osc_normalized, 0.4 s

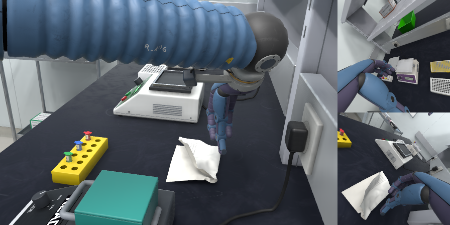R 643 -788 73, -1 -2 -100, 51 86 -2, 39, tips 15 14 144, 23 68 142, 6 68 142, -11 69 138. L 843 -83 375, 0 0 -100, -100 0 0, 116, tips 15 27 139, 23 -111 142, 6 -111 142, -10 -112 137. Camera 239 -1185 373, 52 75 -40, 83 -56 2

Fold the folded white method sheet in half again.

[-0.026, -0.049, -0.028, -0.015, 0.005, -0.243, 0.33, 0.000, 0.000, 0.000, 0.000, 0.000, 0.000, 0.000, 0.000, 0.000, 0.000, 0.000, 0.000, 0.000, 0.000, 0.000, 0.000, 0.000, 0.000, -1.00, 0.000, 0.000, 0.000, 0.000, 0.000, 0.000, 0.000, 0.000, 0.000, 0.000, 0.000, 0.000]
